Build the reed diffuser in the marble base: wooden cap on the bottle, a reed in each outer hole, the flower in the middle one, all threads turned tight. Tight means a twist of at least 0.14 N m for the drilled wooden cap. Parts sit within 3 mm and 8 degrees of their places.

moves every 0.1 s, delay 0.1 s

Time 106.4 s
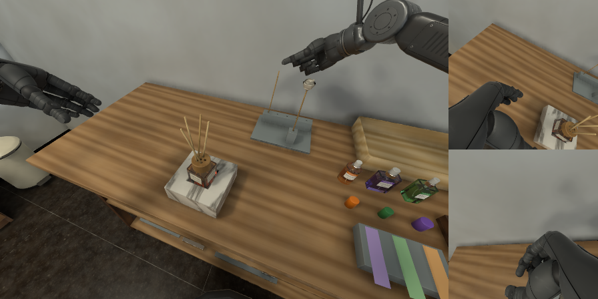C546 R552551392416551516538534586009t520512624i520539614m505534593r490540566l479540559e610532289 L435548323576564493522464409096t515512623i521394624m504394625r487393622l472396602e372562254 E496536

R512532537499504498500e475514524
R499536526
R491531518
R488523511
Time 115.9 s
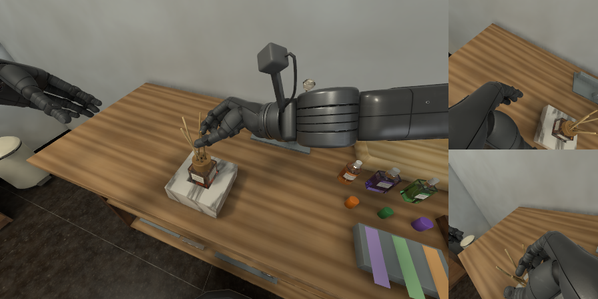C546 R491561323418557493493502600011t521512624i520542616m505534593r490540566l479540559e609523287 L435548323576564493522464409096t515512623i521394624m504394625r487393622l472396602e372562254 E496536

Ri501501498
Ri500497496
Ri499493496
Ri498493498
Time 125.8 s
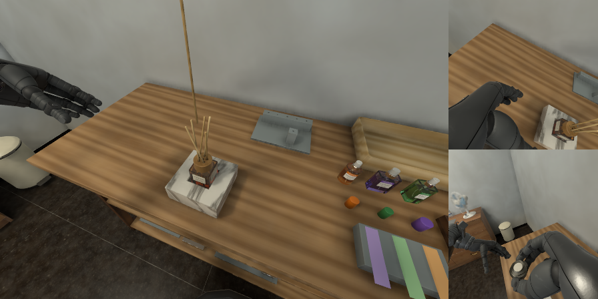C546 R489506325435566462448498585022t516528625i524565626m506563625r490542558l478541553e597513290 L435548323576564493522464409096t515512623i521394624m504394625r487393622l472396602e372562254 E496536

R501533499500500500500
R501528498
R501515499
R501506499
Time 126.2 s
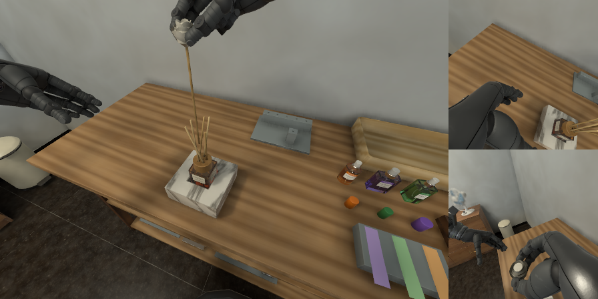C546 R489519325435566462448498585022t516528625i524565626m506563625r490542558l478541553e600518291 L435548323576564493522464409096t515512623i521394624m504394625r487393622l472396602e372562254 E496536

hold
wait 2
R502499499
R503499499
hold
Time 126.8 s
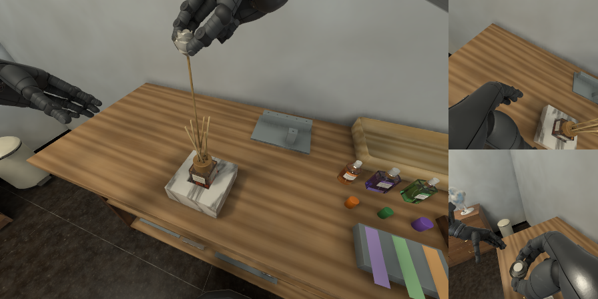C546 R489520325435566462448498585022t516528625i524565626m506563625r490542558l478541553e600518291 L435548323576564493522464409096t515512623i521394624m504394625r487393622l472396602e372562254 E496536

hold
hold
R501504501
R502510502
R502515502
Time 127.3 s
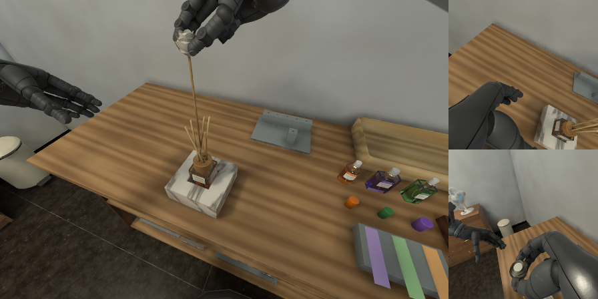C546 R489521325435566462448498585022t516528625i524565626m506563625r490542558l478541553e601519291 L435548323576564493522464409096t515512623i521394624m504394625r487393622l472396602e372562254 E496536

R502516501
R501516499
R501515498t499507498i500496499
R501509498
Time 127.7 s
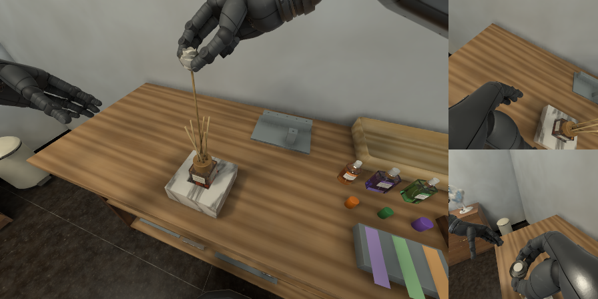C546 R490527326435566462448498585022t516528625i524565626m506563625r490542558l478541553e602522292 L435548323576564493522464409096t515512623i521394624m504394625r487393622l472396602e372562254 E496536

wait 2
R501499499
hold
R502499499
R503500497t501507499
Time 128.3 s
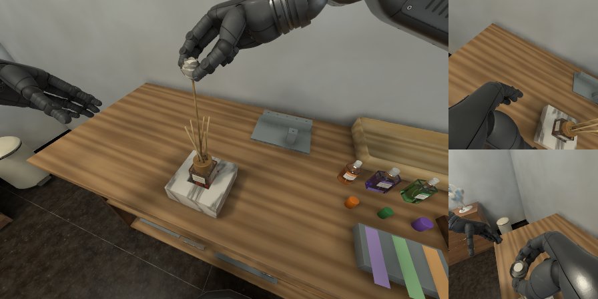C546 R490529326435566462448498585021t514528624i524565625m506564625r490542558l478541553e603523292 L435548323576564493522464409096t515512623i521394624m504394625r487393622l472396602e372562254 E496536

R503501496
R502502497e501498498
R501502498
R501503499
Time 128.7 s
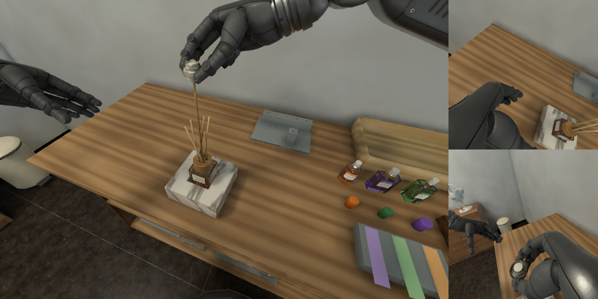C546 R490530325435566462448498585022t515528625i524565625m506564625r490542558l478541553e603523291 L435548323576564493522464409096t515512623i521394624m504394625r487393622l472396602e372562254 E496536

R501503499
R501504499
R501503499
hold
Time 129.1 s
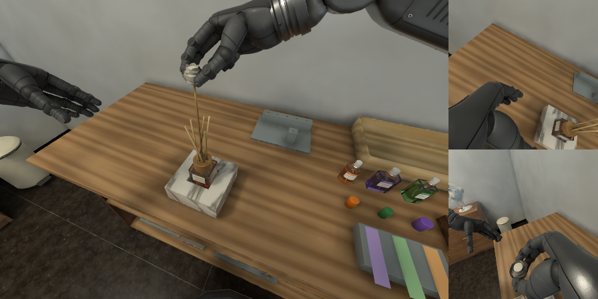C546 R490532325435566462448498585021t515528625i524565625m506564625r490542558l478541553e604523291 L435548323576564493522464409096t515512623i521394624m504394625r487393622l472396602e372562254 E496536

R501500499
Rt502507498
hold
hold
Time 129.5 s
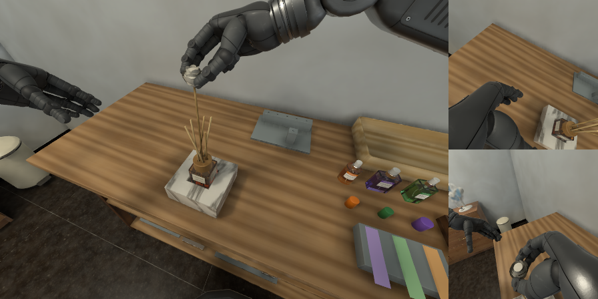C546 R490532325435566462448498585021t516528624i524565625m506564625r490542558l478541553e604523291 L435548323576564493522464409096t515512623i521394624m504394625r487393622l472396602e372562254 E496536

R501504498
R501510498
R501520499
R501528500
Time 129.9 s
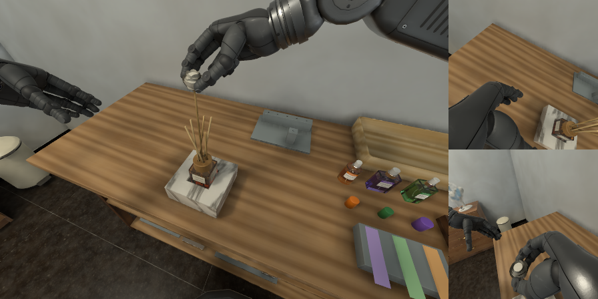C546 R490536325435566462448498585022t516528624i524565625m506564625r490542558l478541553e605525291 L435548323576564493522464409096t515512623i521394624m504394625r487393622l472396602e372562254 E496536

R501533500
R501532499e505511501
R501526498e504507500
R501519499
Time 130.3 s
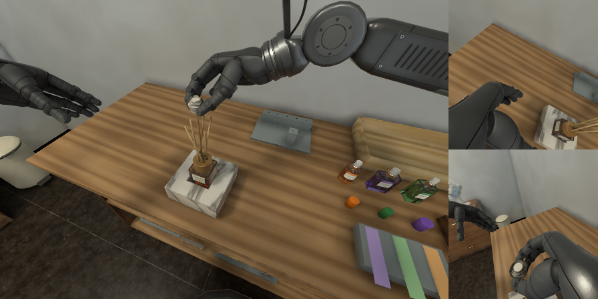C546 R490548325435566462448498585022t516528624i524565625m506564625r490542558l478541553e606529292 L435548323576564493522464409096t515512623i521394624m504394625r487393622l472396602e372562254 E496536

R501510499
hold
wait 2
Rt501503500i499498500m500499500
Rt501500500i500499500m500499500
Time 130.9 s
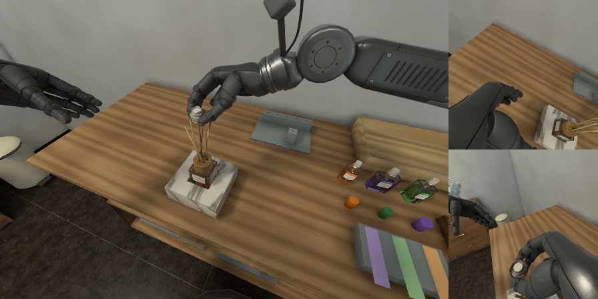C546 R490551325435566462448498585022t516528624i524565625m506564625r490542558l478541553e607530292 L435548323576564493522464409096t515512623i521394624m504394625r487393622l472396602e372562254 E496536

Rt500499500i500501500m500501500
Rt500499500i500502500m500502500
Rt500498500i500503500m500503500
Rt500497500i500503500m500503500
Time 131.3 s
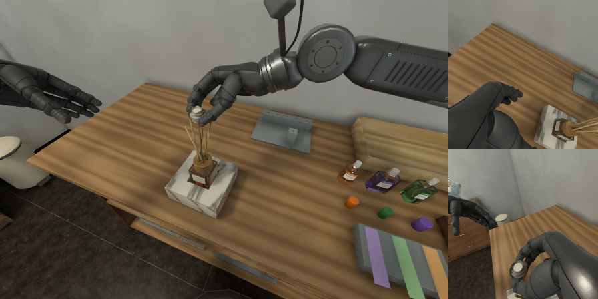C546 R490551325435566462448498585025t516526625i524567626m506565625r490542558l478541553e607530292 L435548323576564493522464409096t515512623i521394624m504394625r487393622l472396602e372562254 E496536

Rt500496500i500504500m500505500r500500502l500500502
Rm500505500l500500503
hold
Rr500500502l501498503
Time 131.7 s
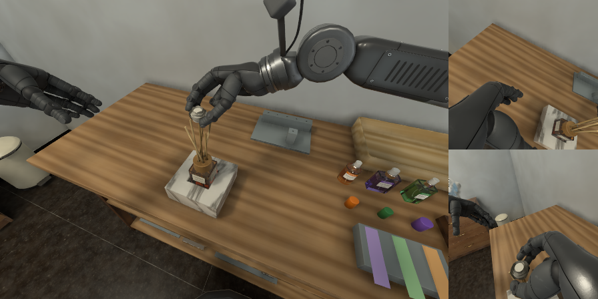C546 R490551325435566462448498585034t516522625i524571626m506571625r490542560l478541556e607530292 L435548323576564493522464409096t515512623i521394624m504394625r487393622l472396602e372562254 E496536

R502494500l501499503
R504486501i499500500r500500502l501499503
R509476502r500500502
R514471503500501500500r500500502
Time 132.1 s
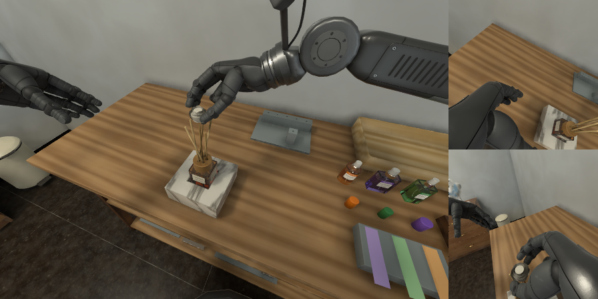C546 R491547326435566462448498586035t516522625i524572626m506572625r490542563l479539559e607529292 L435548323576564493522464409096t515512623i521394624m504394625r487393622l472396602e372562254 E496536

R526471503500504500500
R540477502500509500500r500499501e524494475
R553482502500513500500r500499501
R560485501500515500500
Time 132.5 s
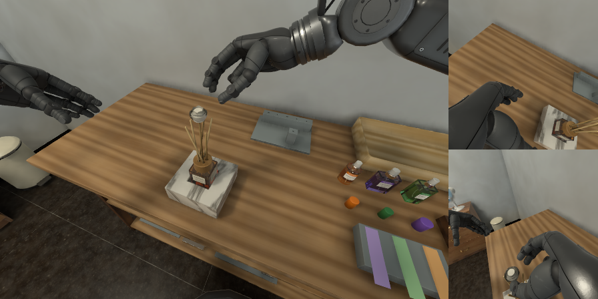C546 R502538327432566467455498589035t516522625i523572626m506572625r490541565l479539559e612528287 L435549323576564493522464409096t515512623i521394624m504394625r487393622l472396602e372562254 E496536

R561488502500515500500t499501500r500499501
R559489502500514500500
R550490502500512500500
R538492501500509499500e515505476
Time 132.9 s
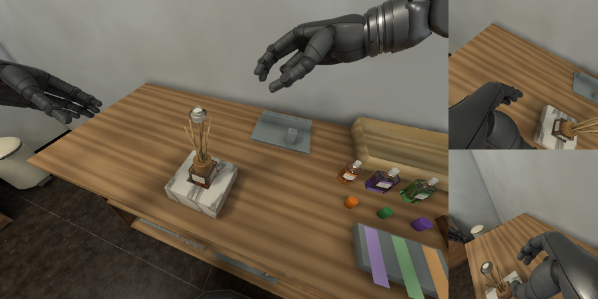C546 R524534329427565481474498596034t515523625i523572626m506572625r490540566l479539559e625532273 L435549323576564493522464409096t515512623i521394624m504394625r487393622l472396602e372562254 E496536

R523495500500506499500
hold
R502499499
hold
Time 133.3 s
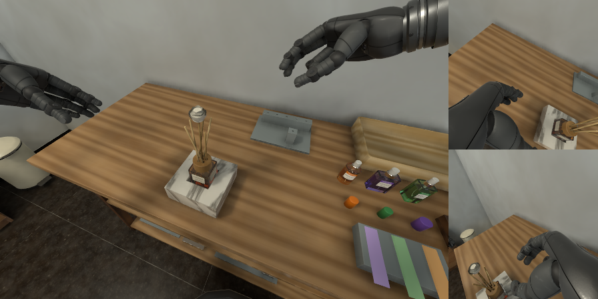C546 R532532330426566486481499598034t515523625i523572626m506572625r490540566l479539559e629533266 L435548323576564493522464409096t515512623i521394624m504394625r487393622l472396602e372562255 E496536

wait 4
R499499499
hold
hold
hold
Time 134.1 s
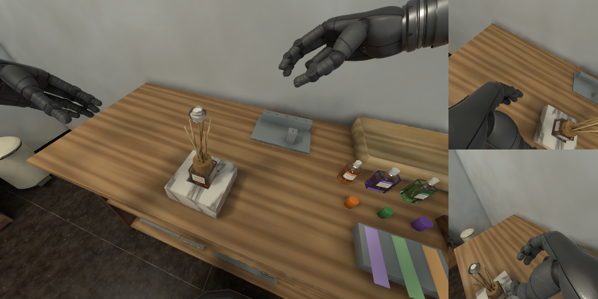C546 R532532330426566486480498598034t515523625i523572626m506572625r490540566l479539559e629533266 L435548323576564493522464409096t515512623i521394624m504394625r487393622l472396602e372562255 E496536

hold
hold
hold
hold
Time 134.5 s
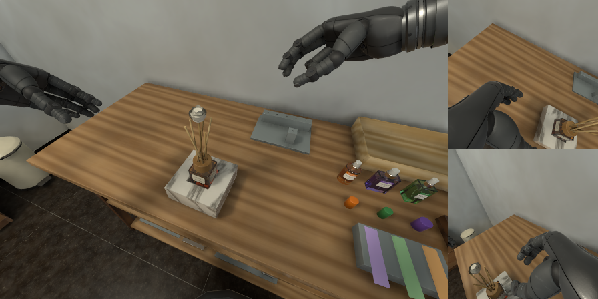C546 R532532330426566486480498598034t515523625i523572626m506572625r490540566l479539559e629533266 L435548323576564493522464409096t515512623i521394624m504394625r487393622l472396602e372562254 E496536

hold
hold
hold
hold
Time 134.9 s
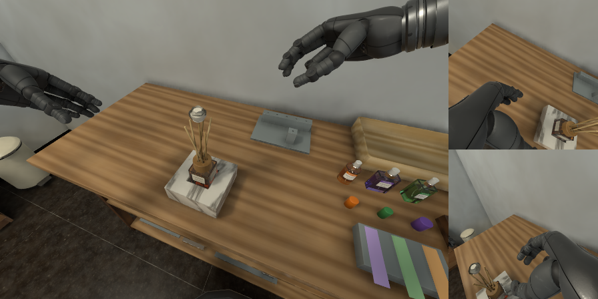C546 R532532330426566486480498598034t515523625i523572626m506572625r490540566l479539559e629533266 L435548323576564493522464409096t515512623i521394624m504394625r487393622l472396602e372562254 E496536

done
